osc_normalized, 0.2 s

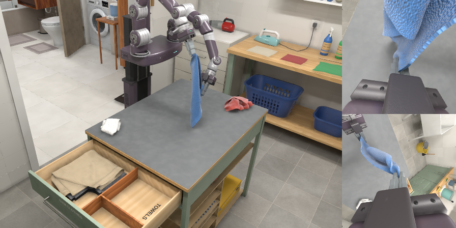R 485 -227 1323, 52 -6 -85, 83 -20 52, 5. L 489 -82 1015, 3 -65 -76, -100 -3 -1, 7. Base. Camera 1362 -1584 1911, -51 69 -52, 79 61 4

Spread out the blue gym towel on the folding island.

[-0.007, -0.030, -0.014, -0.088, 0.029, 0.138, 0.87, 0.000, 0.146, 0.088, 0.122, -0.002, -0.011, 1.00, 0.000, 0.000, 0.000]
